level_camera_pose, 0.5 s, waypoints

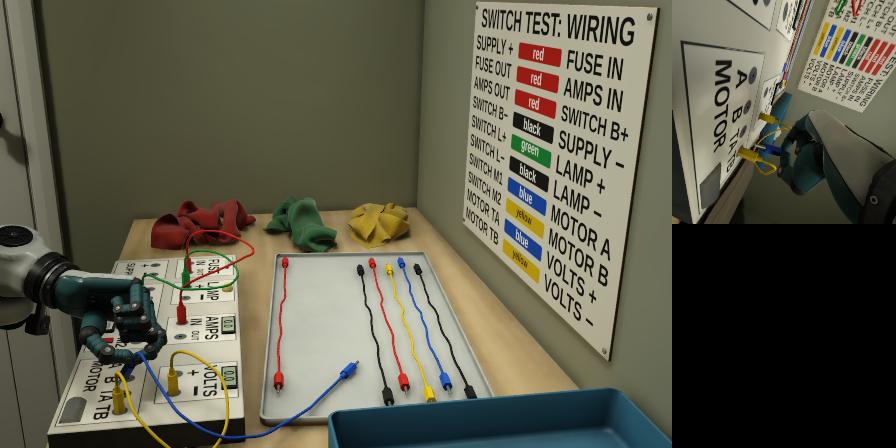R -230 408 721, 45 39 -80, 87 0 49, 0, tips 14 38 106, 19 51 108, 7 45 63, -10 43 56, -22 42 51. Base. Camera 503, 0 31 95, 100 0 0
R442602430545539420587500549000t500500500i500500500m500500500r500500500l500500500 B500500500

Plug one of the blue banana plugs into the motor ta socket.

R443607433546531417587500549000t505511494i503488492m500500501r500499501
